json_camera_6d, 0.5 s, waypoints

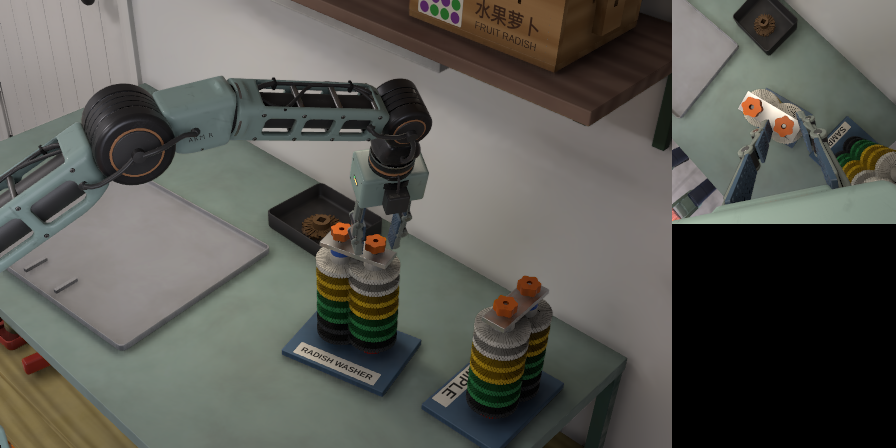R 62 21 1446, -8 58 81, 97 -15 20, 45. Base. Camera 1116, 0 -80 -59
{"arm": {"position": [0.062, 0.021, 1.446], "rotation": [-0.243, -0.796, 0.554, 0.967, -0.154, 0.203], "gripper": 0.045}, "base": [0.000, 0.000, 0.000]}

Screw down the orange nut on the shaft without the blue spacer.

{"arm": {"position": [0.062, 0.021, 1.446], "rotation": [-0.242, -0.796, 0.554, 0.967, -0.153, 0.203], "gripper": 0.000}, "base": [0.000, 0.000, 0.000]}
